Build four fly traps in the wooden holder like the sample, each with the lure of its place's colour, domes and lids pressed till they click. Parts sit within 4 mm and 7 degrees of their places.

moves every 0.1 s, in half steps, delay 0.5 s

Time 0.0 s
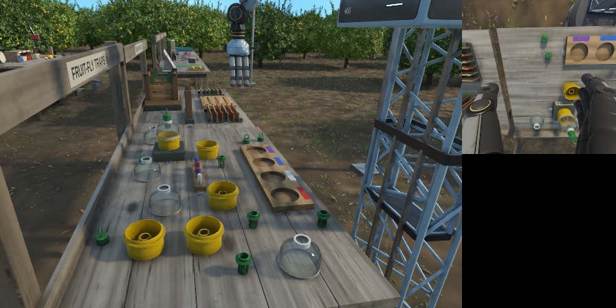C523 R507553604500600500511500401153t500408676i530590678m500590678r470590678e582403569

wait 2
R498500500500498500500
R496502500502496500500
R494504500504494500500
R494504498504492500500
R492504499506490500500
R488506499508486499500e475492490
R484506499508484501500e471490488
R480508497508482501500e469492488
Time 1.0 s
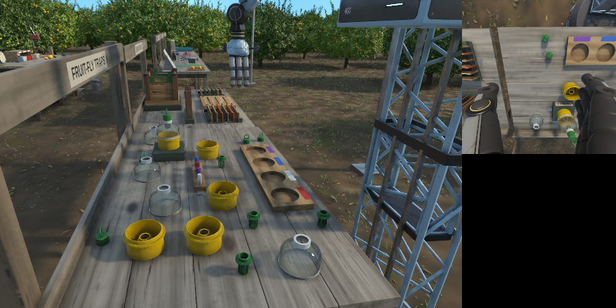C523 R506554604500600501513501401153t500408676i530590678m500590678r470590678e581403569

R482508497510480499500
R478508495512476499500
R474508496512474501500e463490482
R472508494512472501500e459490481
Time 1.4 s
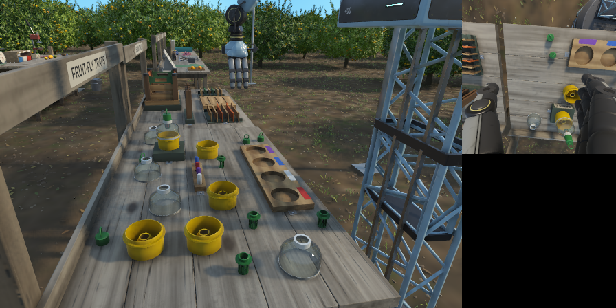C523 R504555604499600506523506403153t500408676i530590678m500590678r470590678e577402567

R472506494512470499500e457490479
R467504490512466499500e454488477
R463504486512464501500e452488473
R463504484514462501500e450486469
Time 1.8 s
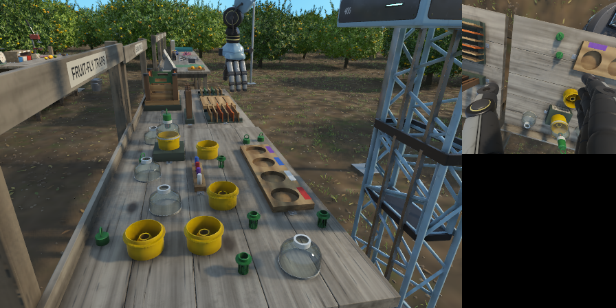C523 R499557603497599513538513409153t500408676i530590678m500590678r470590678e570400565

R461502482514460501500e450488469
R459500479512460499500e450486467
R458500475512458499500e448486463
R456500471512456499500e447486459
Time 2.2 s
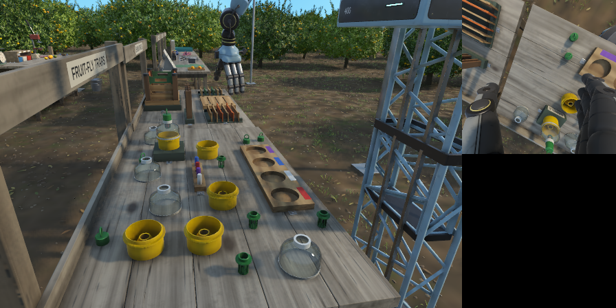C523 R492558602493598521559521422153t500408676i530590678m500590678r470590678e561398560

R456498465510454499500e449486459
R457496461508454499500e451484457
R459494459508452499500
R461492454510450499500e453484451
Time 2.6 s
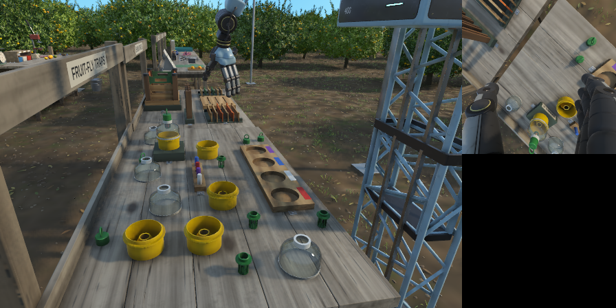C523 R483558598486595526579527445153t500408676i530590678m500590678r470590678e551395553

R463490454510450497500e451482447
R463484454508448497500e454480445
R461478458510446497500e461478448
R466472462510444497500e464476444
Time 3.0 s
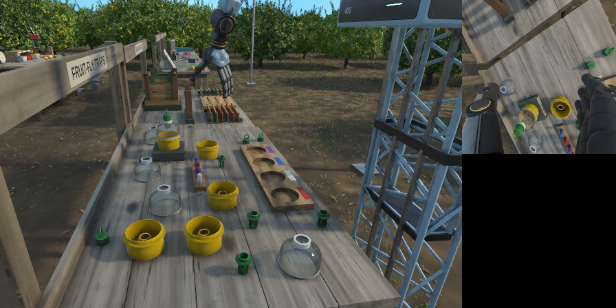C523 R474558590477594527593529476153t500408676i530590678m500590678r470590678e541393545

R467466460512440495500e466474440
R467460460512440495500e468472438
R476460463510442493500e472474442
R484460465509442491500
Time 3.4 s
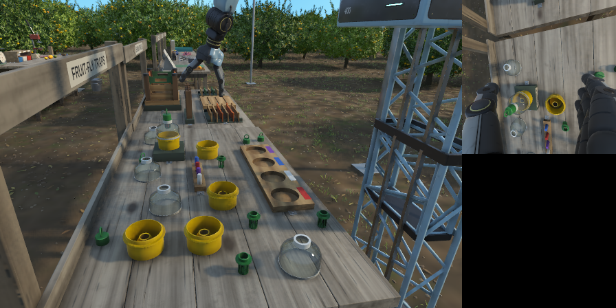C523 R466555581470592523595528514153t500408676i530590678m500590678r470590678e532389534

R490460465509444489500
R493460460507446488500
R499460460505448488500e480476437
R506462464505452488500e484476441
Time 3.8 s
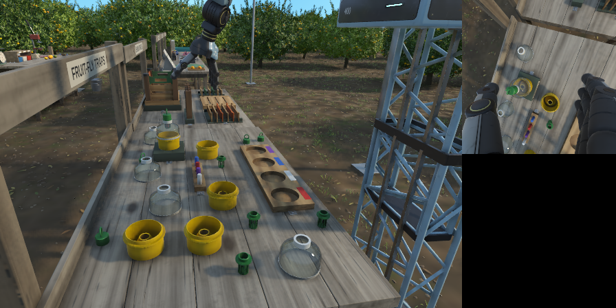C523 R460547572464592516581522555153t500408676i530590678m500590678r470590678e526383522

R512462467505454486500
R514462469505456486500
R518464471505458484500
R520464475503460484500e491482450
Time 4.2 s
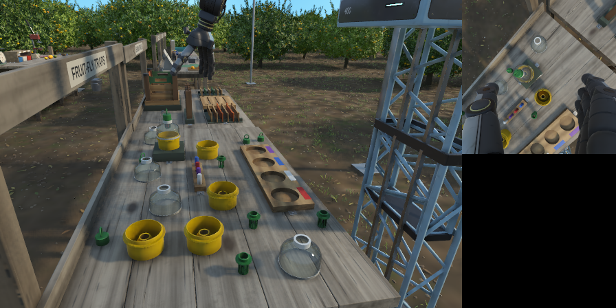C523 R458539564467594508554512583153t500408676i530590678m500590678r470590678e522377510

R523464479503464484500e491484450
R525466480503468484500e495486456
R525466484503470486500e497486460
R525468486501472486500
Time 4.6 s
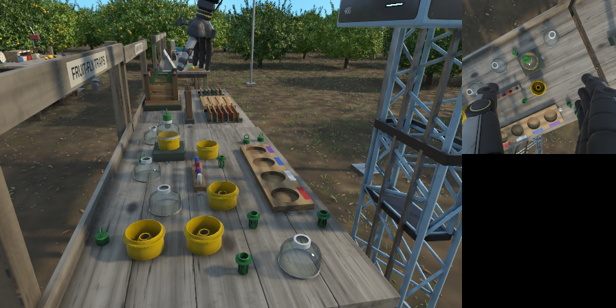C523 R461531558475597503525504597153t500408676i530590678m500590678r470590678e521372500

R523472488501476486500
R521474491501480486500
R520474493501482488500
R518476493501484490500
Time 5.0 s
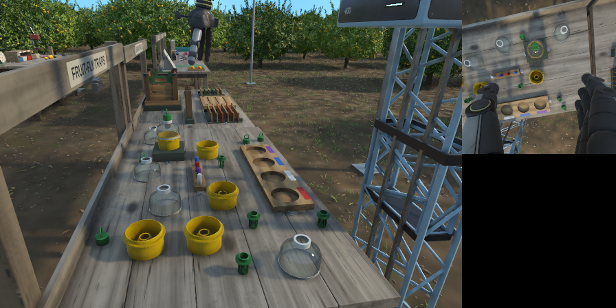C523 R467523553485599500501500600153t500408676i530590678m500590678r470590678e521368491

R516482495501486492500e498494476
R514486497501488492500
R510488495500492494500
R508490497500494496500
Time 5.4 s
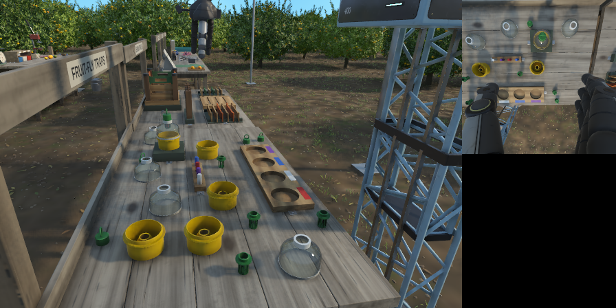C523 R472518551494600499485500599153t500408676i530590678m500590678r470590678e522365486

hold
R502498500
hold
hold
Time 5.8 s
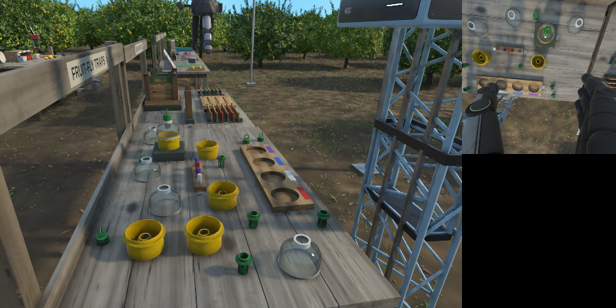C523 R475514550499600500476500597153t500408676i530590678m500590678r470590678e522364482

hold
hold
R500504500
R500510500e498512496
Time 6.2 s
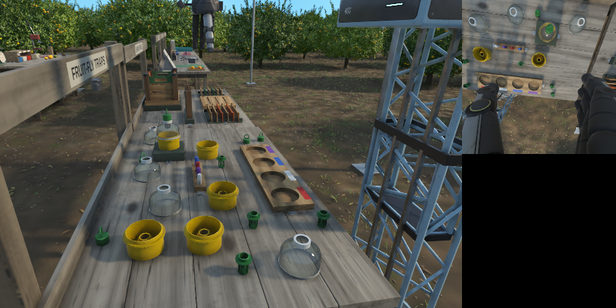C523 R475514550500600500475500597153t500408676i530590678m500590678r470590678e522364482

R500518500e498522496
R500526498e500528496
R500532500e500532500
R500540500e500538500
R500546500e498544502
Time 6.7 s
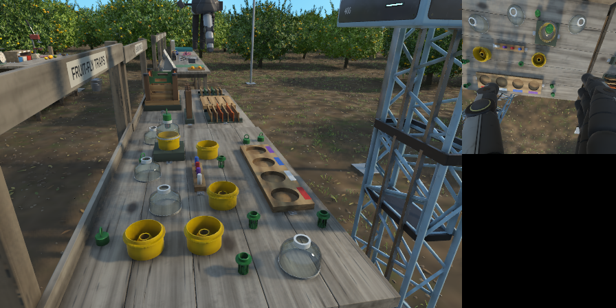C523 R475514550500600500475500597153t500408676i530590678m500590678r470590678e522365482

R500552500e496548502
R500552500e496548502
R500546500e500544500
R502542500e500542500
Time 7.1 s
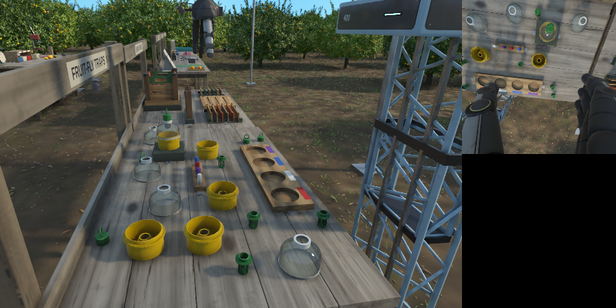C523 R475520550500600500475500597153t500408676i530590678m500590678r470590678e521372481

R502540500e502540500
R500540500e502542500
R500542500e502544500
R500544500e500544500
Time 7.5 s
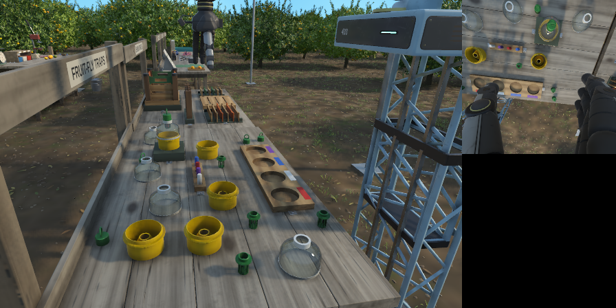C523 R475531550500600500475500597153t500408676i530590678m500590678r470590678e521381482

R500542500e500542500
R500544500e498542500
R500542500e500542500
R500542500e500542500
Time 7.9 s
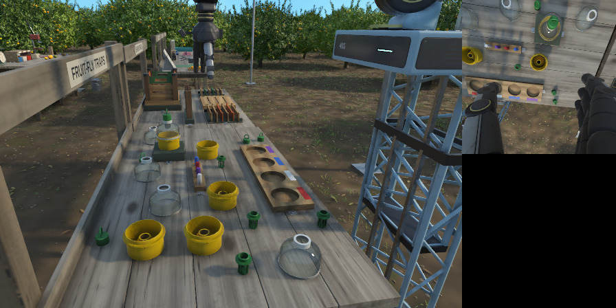C523 R475540550500600500475500597153t500408676i530590678m500590678r470590678e521390482

R500540500e502540498
R502540500e502540498
R500542500e500542500
R500542500e500542500
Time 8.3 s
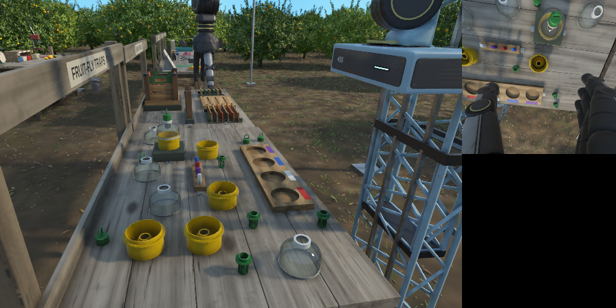C523 R475549550500600500475500597153t500408676i530590678m500590678r470590678e521399482

R500542500e500542500
R500540498e502542500
R500542498e500544500
R500542500e500544500
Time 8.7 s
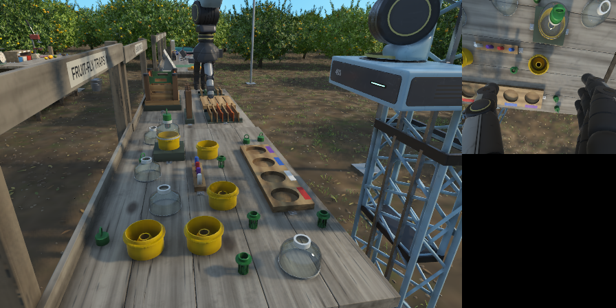C523 R475557550500600500475500597153t500408676i530590678m500590678r470590678e521408482

R500544500e500544500
R500544500e500544500
R502546500e500544500
R500544500e500544500
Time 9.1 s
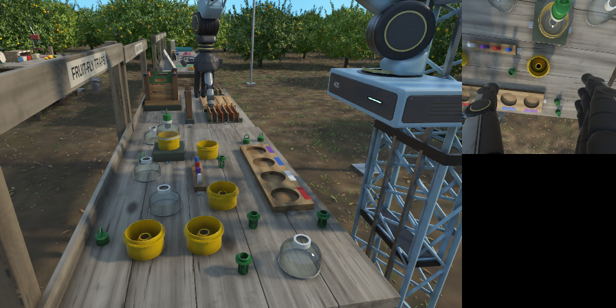C523 R475566550500600500475500597153t500408676i530590678m500590678r470590678e521417482

R500542500e500544500
R500542500e500544500
R500544500e500544500
R500544500e500544500
